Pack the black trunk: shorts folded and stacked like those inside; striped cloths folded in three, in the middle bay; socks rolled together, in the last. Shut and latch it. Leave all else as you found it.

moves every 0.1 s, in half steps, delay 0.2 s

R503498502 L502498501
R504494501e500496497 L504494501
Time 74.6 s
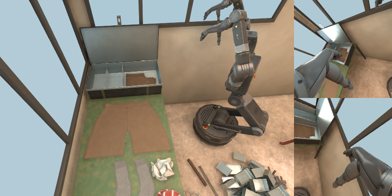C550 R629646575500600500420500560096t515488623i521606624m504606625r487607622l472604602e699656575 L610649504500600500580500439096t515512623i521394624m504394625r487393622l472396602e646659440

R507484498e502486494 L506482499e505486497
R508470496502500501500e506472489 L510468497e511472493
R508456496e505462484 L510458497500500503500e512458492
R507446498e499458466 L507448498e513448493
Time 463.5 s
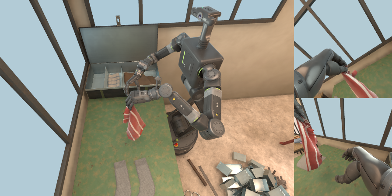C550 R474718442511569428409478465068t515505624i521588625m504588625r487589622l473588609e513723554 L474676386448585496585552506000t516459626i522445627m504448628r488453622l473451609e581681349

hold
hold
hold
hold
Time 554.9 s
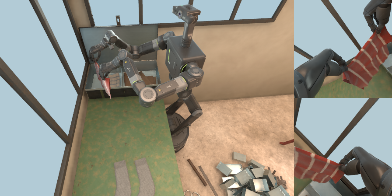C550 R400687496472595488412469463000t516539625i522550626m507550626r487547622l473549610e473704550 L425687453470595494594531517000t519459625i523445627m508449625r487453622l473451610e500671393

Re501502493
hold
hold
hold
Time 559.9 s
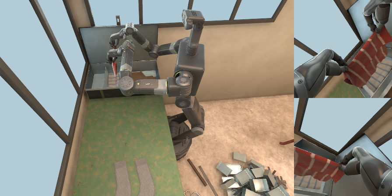C550 R427694554473596501404473505000t516540625i522550626m507550626r487547622l473549610e517708560 L431694505474596507592527473000t520458625i522445627m508449625r487453622l473451610e470674417

R503558510499498492500 L507558508499498492500e504524514
R502562507500498490500 L506562505496498492500e505526509
R502562504499498492500 L505562504498498493500e505526509
R502564501501498493500 L505564504498500493500
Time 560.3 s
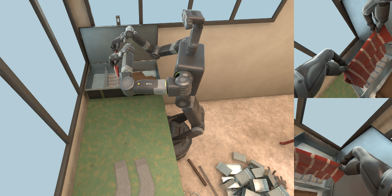C550 R427706558479598500402479504000t516540625i522550626m507550626r487547622l473549610e521712561 L432706508480598506594521475000t520458625i522445627m508449625r487453622l473451610e471679421

R503560500501500496500 L503562500499500494500
R502562497501500496500 L502562497499500494500
R502560497500500497500 L501560496
R502550497500500497500 L501548496500500497500
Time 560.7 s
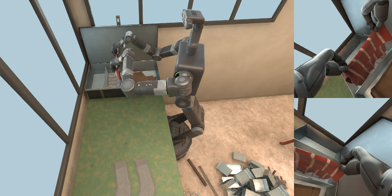C550 R427719559484599500401484503000t516540625i522550626m507550626r487547622l473549610e524716561 L433719509484599504595516475000t520458625i522445627m508449625r487453622l473451610e472685422

R502534497 L502536497
R500516497501500498500 L502518497
hold
hold
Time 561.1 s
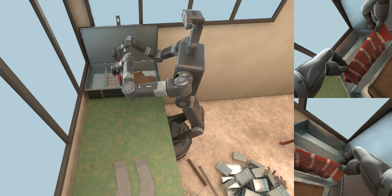C550 R428729558485599500401485503000t516540625i522550626m507550626r487547622l473549610e527720560 L433729509486599503596514475000t520458625i522445627m508449625r487453622l473451610e474691422

hold
hold
hold
R502496497
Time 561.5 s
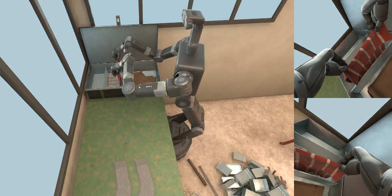C550 R427729558486599500401486503000t516540625i522550626m507550626r487547622l473549610e527720560 L433729509486599503596514475000t520458625i522445627m508449625r487453622l473451610e474691422

R502496494 L501498496
hold
hold
hold
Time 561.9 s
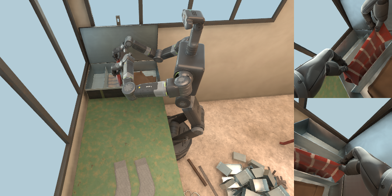C550 R427729558486599500401486503000t516540625i522550626m507550626r487547622l473549610e527720559 L433729509486599503596514475000t520458625i522445627m508449625r487453622l473451610e474691422

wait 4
R497502498 L497504498
R490510497 L490510497
R481520495 L481520495
R477526494 L477526494e500504503
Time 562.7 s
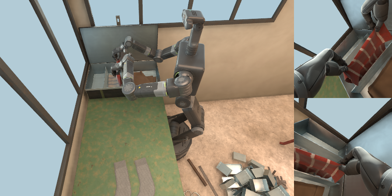C550 R427730558486599500401486503000t516540625i522550626m507550626r487547622l473549610e527720559 L432730509486599503596514475000t520458625i522445627m508449625r487453622l473451610e474691422

R474528494 L475530493
R474528494 L472528493
R472526493500500503500 L472528493
R472528493 L472528493
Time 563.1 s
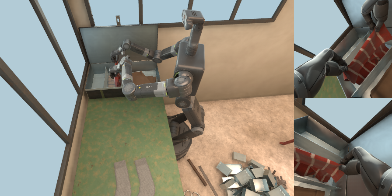C550 R422736557486599500401486503000t516540625i522550626m507550626r487547622l473549610e525720557 L427736508486599503596514475000t520458625i522445627m508449625r487453622l473451610e474692422

R474528494 L474528494500500503500
R474526494500500503500 L474528494
R474526494 L474528494
R473526496 L474526494503500502500
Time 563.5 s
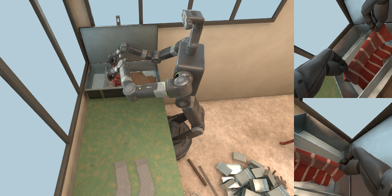C550 R416742557486599500401486503000t516540625i522550626m507550626r487547622l473549610e522719554 L421742507486599503596515475000t520458625i522445627m508449625r487453622l473451610e475695423

R474528494500502503500 L473528496
R472528493 L472528493500500503500
R474528494500500503500 L472528493500500503500
R474526494 L474526494
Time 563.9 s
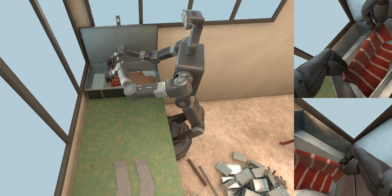C550 R410748556484599500401484503000t516540625i522550626m507550626r487547622l473549610e518717551 L415748507485599504595516475000t520458625i522445627m508449625r487453622l473451610e476697425

R481520495 L480522497
R487514494502500501500 L485514496
R492506497
L500500497
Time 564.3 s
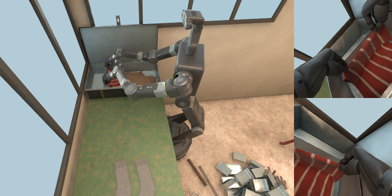C550 R404754555483599500401483503000t516540625i522550626m507550626r487547622l473549610e514714548 L410754506484599504595517475000t520458625i522445627m508449625r487453622l473451610e477699427

R503496500 L504498498500500503500
hold
hold
hold
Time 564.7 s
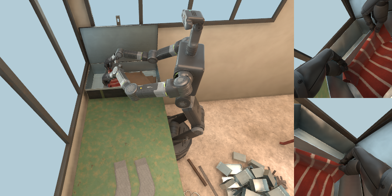C550 R404755555483599500402483503000t516540625i522550626m507550626r487547622l473549610e513713547 L409755506483598504595518475000t520458625i522445627m508449625r487453622l473451610e478699428

hold
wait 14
R500504497 L498506499
R498512496 L497512498
R500518497 L498518499500500497500e503500512
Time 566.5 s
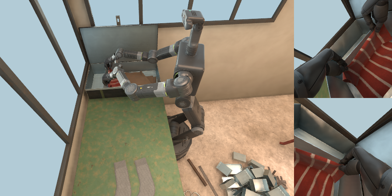C550 R404755555483599500402483503000t516540625i522550626m507550626r487547622l473549610e513713547 L409755506483598504595518475000t520458625i522445627m508449625r487453622l473451610e478699428

R501516498500500497500 L501518498499500494500e503498512
R511512499500500490500 L511512499497500490500e503496512
R523506500500498484500 L523508500496500486500
R532504502499498482500 L532504502495500483500
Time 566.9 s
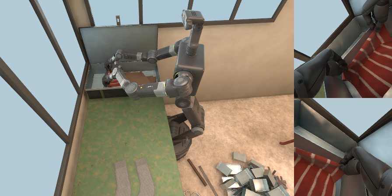C550 R403759555484599500401484503000t516540625i522550626m507550626r487547622l473549610e512713546 L409759506485599504596515475000t520458625i522445627m508449625r487453622l473451610e478700430

R536504503501498480500 L534504502495500481500
R533506501501496480500 L532506502495498481500
R530508501501496480500 L529506502495498481500
R526508503501496480500 L527510501496498479500
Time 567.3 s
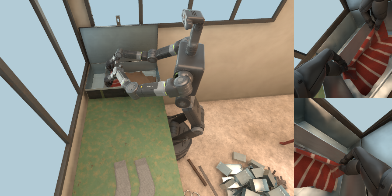C550 R410760556497600500400497501000t516540625i522550626m507551626r487547622l473549610e512711547 L415760507497600500597503475000t520458625i522445627m508449625r487453622l473451610e479699431

R526510503501496480500 L527512501496498479500e503490522
R526512500501496480500 L524514501495498481500e503486525
R526516500501496483500 L523514500494500485500e504490524
R523516500501498486500 L523518500496500486500e509500520
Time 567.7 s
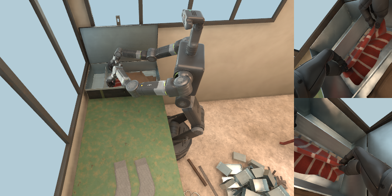C550 R415763557511599500401511498000t516540625i522551626m507551626r487547622l473549610e511709548 L421763508512599497596488476000t520458625i522445627m508449625r487453622l473451610e479699435

R520516501500498487500 L520518498497500488500e509504520
R518516499500498490500 L516518500497500490500e511502519
R514512498501498493500 L511512499499500494500e506502515
R510506497501500496500 L507504498500500497500e504502508
